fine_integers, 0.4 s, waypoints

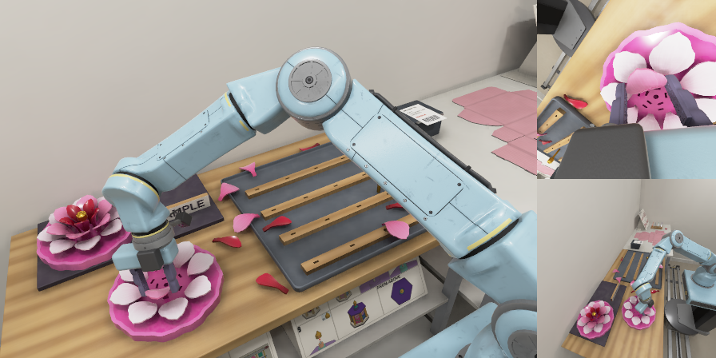R 460 384 76, -31 0 -95, 48 86 -16, 47. Base. Camera -27 386 615, 74 -32 -59, -45 -89 -8
45981,38443,7554,-7433,-27370,1211,4741,0,0,0

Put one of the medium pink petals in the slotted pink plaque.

45966,38433,6543,-7427,-27372,1207,3924,0,-12,-2
